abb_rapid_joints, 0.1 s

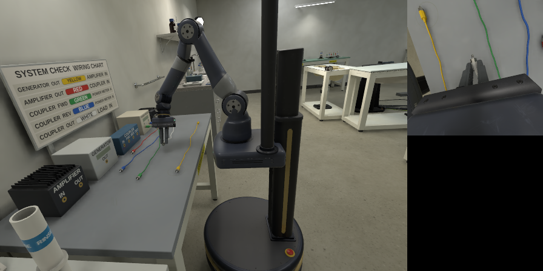R joints 9 33 107 35 49 -123, 424 40 55, 1 44 -90, 100 -3 0, 13. Torso joints 479. Base. Camera 80 922 444, 15 -91 -38, -99 -11 -10
MoveAbsJ [9.1,33.3,107.2,35.3,48.7,-123.0], vmax, fine, tool0;
g_MoveTo 12.8;
Set_torso [479.0];
Set_base [0.0,0.0,0.0];

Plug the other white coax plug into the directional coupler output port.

MoveAbsJ [11.8,31.5,106.4,36.8,46.8,-113.1], vmax, fine, tool0;
g_MoveTo 0.0;
Set_base [0.1,0.0,0.0];
